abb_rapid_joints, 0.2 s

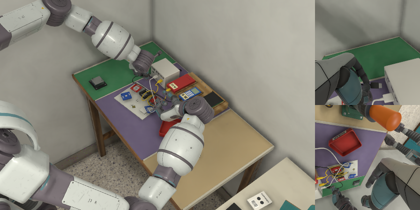R joints 46 28 -30 88 -82 89 -21, 678 -27 212, 21 97 -6, -65 10 -75, 12, tips 21 35 153, 23 81 155, 9 54 93. L joints 95 30 -121 77 -116 79 -16, 786 286 40, 29 -4 -96, 16 -98 9, 0, tips 25 -47 134, 28 -64 136, 9 -56 78. Torso joints 552. Base. Camera 87 -815 1234, 40 55 -74, 82 -58 1
T_ROB_R: MoveAbsJ [46.0,27.8,-29.9,87.7,-81.6,88.7,-20.9], vmax, fine, tool0;
T_ROB_R: g_MoveTo 12.2;
T_ROB_R: Set_thumb [20.9,35.1,153.0];
T_ROB_R: Set_index [22.9,81.3,155.1];
T_ROB_R: Set_middle [8.8,54.1,92.9];
T_ROB_L: MoveAbsJ [95.3,29.7,-121.4,76.8,-116.0,78.8,-15.5], vmax, fine, tool0;
T_ROB_L: g_MoveTo 0.0;
T_ROB_L: Set_thumb [24.7,-47.5,133.7];
T_ROB_L: Set_index [27.8,-64.0,135.7];
T_ROB_L: Set_middle [8.7,-56.0,78.3];
Set_torso [552.0];
Set_base [0.0,0.0,0.0];

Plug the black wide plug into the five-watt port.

T_ROB_R: g_MoveTo 12.3;
T_ROB_R: Set_thumb [21.0,35.1,153.0];
T_ROB_R: Set_index [22.8,81.6,154.9];
T_ROB_R: Set_middle [8.7,54.1,93.1];
T_ROB_L: g_MoveTo 0.2;
T_ROB_L: Set_thumb [25.6,-60.1,126.7];
T_ROB_L: Set_index [29.9,-51.7,127.8];
T_ROB_L: Set_middle [8.7,-55.3,78.4];
Set_base [0.1,0.0,0.0];
